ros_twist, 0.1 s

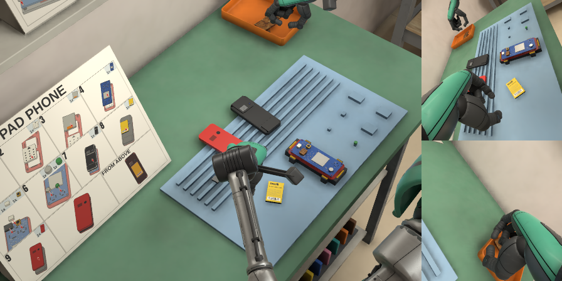R 640 -241 81, 9 4 -100, 89 44 10, 4, tips 18 33 106, 18 62 108, 7 43 74, -10 40 66, -22 39 59. L 406 193 90, -1 0 -100, -42 91 0, 14, tips 15 -26 124, 15 -68 125, 6 -43 74, -10 -40 66, -22 -39 59. Base. Camera -29 835 1180, 41 -48 -78, -77 -64 -1

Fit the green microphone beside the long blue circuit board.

right_twist: {linear: {x: -0.206, y: 0.099, z: 0.004}, angular: {x: 0.02, y: 0.10, z: 0.72}}
right_gripper: {position: 0.004}
right_thumb: {thumb_x: 0.000, thumb_y: 0.000, thumb_z: 0.000}
right_index: {index_x: 0.000, index_y: 0.000, index_z: 0.000}
right_middle: {middle_x: 0.000, middle_y: 0.000, middle_z: 0.000}
right_ring: {ring_x: 0.000, ring_y: 0.000, ring_z: 0.000}
right_little: {little_x: 0.000, little_y: 0.000, little_z: 0.000}
left_twist: {linear: {x: 0.000, y: 0.000, z: 0.000}, angular: {x: 0.00, y: 0.00, z: 0.00}}
left_gripper: {position: 0.014}
left_thumb: {thumb_x: 0.000, thumb_y: 0.000, thumb_z: 0.000}
left_index: {index_x: 0.000, index_y: 0.000, index_z: 0.000}
left_middle: {middle_x: 0.000, middle_y: 0.000, middle_z: 0.000}
left_ring: {ring_x: 0.000, ring_y: 0.000, ring_z: 0.000}
left_little: {little_x: 0.000, little_y: 0.000, little_z: 0.000}
cmd_vel: {linear: {x: 0.000, y: 0.000}, angular: {z: 0.00}}
